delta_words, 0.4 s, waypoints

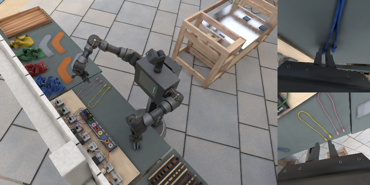R -323 1502 1117, 29 94 16, -49 0 87, 27. L 140 1720 581, 10 82 -57, 98 0 17, 12. Base. Camera 1745, 8 83 56, 100 -9 0

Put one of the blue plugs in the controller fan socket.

R right 0 L right 2 up 108 away 9 tipaway 15 ccw 2 tipleft 6 close 12 B500500500
